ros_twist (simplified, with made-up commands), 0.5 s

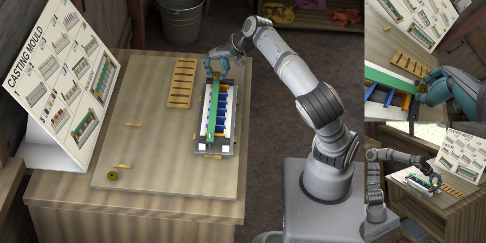R 388 -207 79, 0 0 -100, 91 -41 0, 18, tips 14 24 104, 20 55 105, 5 56 105. Base. Camera 348 1082 1112, 8 -72 -69, -99 -10 -1

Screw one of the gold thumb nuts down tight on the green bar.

twist: {linear: {x: 0.001, y: 0.002, z: 0.000}, angular: {x: 0.00, y: 0.00, z: -1.41}}
gripper: {position: 0.003}
thumb: {thumb_x: 0.000, thumb_y: 0.000, thumb_z: 0.000}
index: {index_x: 0.000, index_y: 0.000, index_z: 0.000}
middle: {middle_x: 0.000, middle_y: 0.000, middle_z: 0.000}
cmd_vel: {linear: {x: 0.000, y: 0.000}, angular: {z: 0.000}}
